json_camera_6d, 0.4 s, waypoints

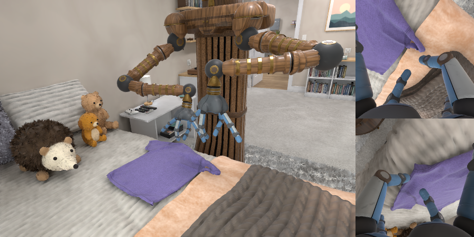R 23 114 1242, -16 99 7, -56 -3 -83, 40, tips 0 -30 179, 146 0 157, 0 30 178, -145 0 157. L 150 69 938, -1 96 27, 78 -16 61, 35, tips 0 28 179, 146 0 157, 0 -27 179, -146 0 157. Base. Camera 618, -7 -93 -37
{"right": {"position": [0.023, 0.114, 1.242], "rotation": [0.813, 0.166, -0.558, -0.561, -0.034, -0.827], "gripper": 0.040, "thumb": [0.000, -0.030, 0.179], "index": [0.146, 0.000, 0.157], "middle": [0.000, 0.030, 0.178], "ring": [-0.145, 0.000, 0.157]}, "left": {"position": [0.150, 0.069, 0.938], "rotation": [-0.631, -0.219, 0.745, 0.776, -0.164, 0.609], "gripper": 0.035, "thumb": [0.000, 0.028, 0.179], "index": [0.146, 0.000, 0.157], "middle": [0.000, -0.027, 0.179], "ring": [-0.146, 0.000, 0.157]}, "base": [0.000, 0.000, 0.000]}

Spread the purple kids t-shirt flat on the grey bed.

{"right": {"position": [-0.005, 0.057, 1.212], "rotation": [0.756, 0.175, -0.631, -0.641, 0.002, -0.767], "gripper": 0.041, "thumb": [0.000, -0.030, 0.179], "index": [0.145, 0.000, 0.158], "middle": [0.000, 0.031, 0.178], "ring": [-0.146, 0.000, 0.157]}, "left": {"position": [0.130, 0.076, 0.922], "rotation": [-0.746, -0.192, 0.637, 0.666, -0.224, 0.712], "gripper": 0.040, "thumb": [0.000, 0.030, 0.179], "index": [0.146, 0.000, 0.158], "middle": [0.000, -0.030, 0.179], "ring": [-0.146, 0.000, 0.157]}, "base": [0.000, 0.000, 0.000]}
